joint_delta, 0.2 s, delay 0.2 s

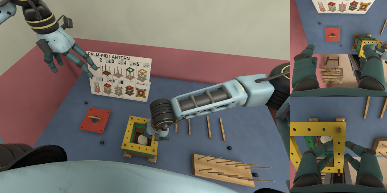R joints 90 17 -112 124 -104 72 19, 275 -8 189, 1 1 -100, 0 -100 -1, 28, tips 18 -21 130, 19 23 131, -19 23 130, -19 -21 130. L joints 103 76 -79 119 -75 109 -44, 382 311 434, 0 0 -100, 0 -100 0, 112, tips 19 66 131, 19 -66 131, -19 -66 131, -19 66 131. Torso joints 812. Base. Camera 123 14 719, 54 9 -84, 17 -98 0

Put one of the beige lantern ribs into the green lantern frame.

R500500500500500500500510t500494500i500504500m500504500r500495500 B500500500
